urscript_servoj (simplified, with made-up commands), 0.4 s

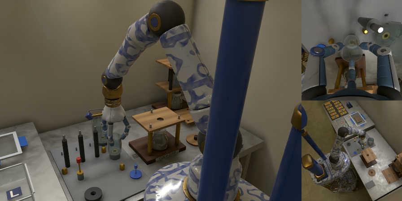R joints -16 29 -3 111 2 40 53, 478 104 100, 0 0 -100, 76 -65 0, 50, tips 0 -33 146, 28 16 146, -28 16 146. Torso joints 519. Base. Camera -299 462 676, 75 -51 -43, -55 -84 3
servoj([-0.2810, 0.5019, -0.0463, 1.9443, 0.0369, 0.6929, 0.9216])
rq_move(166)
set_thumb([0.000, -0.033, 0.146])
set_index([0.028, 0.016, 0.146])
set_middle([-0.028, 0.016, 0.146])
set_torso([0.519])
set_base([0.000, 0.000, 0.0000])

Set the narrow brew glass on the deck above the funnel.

servoj([-0.2761, 0.4009, -0.0516, 1.9202, 0.0296, 0.8169, 0.9089])
rq_move(193)
set_thumb([0.000, -0.019, 0.141])
set_index([0.010, 0.006, 0.139])
set_middle([-0.011, 0.006, 0.139])
